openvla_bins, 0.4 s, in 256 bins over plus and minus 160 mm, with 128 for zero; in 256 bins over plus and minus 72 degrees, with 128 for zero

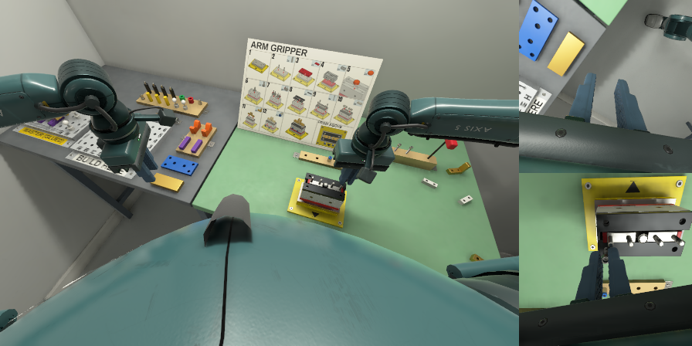R 224 16 529, 0 57 82, -99 -9 7, 9. L -249 -4 469, 0 57 82, 11 81 -57, 24. Base. Head -6 55. Camera 563, 0 -57 -82

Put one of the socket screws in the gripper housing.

128 135 139 127 137 141 1 128 128 128 128 128 128 56 128 128 128 128 128
